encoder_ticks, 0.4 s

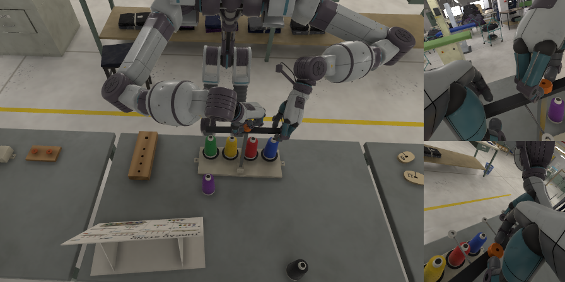R joints 88 26 -59 103 104 -86 -47, 575 73 1081, -4 5 -100, -50 86 7, 16, tips 24 33 133, 27 83 136, 8 56 87. L joints 71 71 -54 140 44 -64 78, 572 177 1062, 13 -35 -93, -99 -2 -13, 21, tips 24 -29 134, 25 -87 135, 9 -54 93. Torso joints 491. Base. Camera 1183 -31 1850, -58 -2 -81, -5 100 0
3047,2344,1372,3216,3228,1068,1509,16,24,33,133,27,83,136,8,56,87,2852,2852,1437,3644,2550,1325,2931,21,24,-29,134,25,-87,135,9,-54,93,491,0,0,2048

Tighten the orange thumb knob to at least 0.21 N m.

3047,2345,1372,3216,3228,1068,1510,9,7,38,133,43,77,135,9,56,86,2852,2852,1437,3644,2550,1325,2931,21,24,-29,134,25,-87,135,8,-54,93,491,0,0,2048
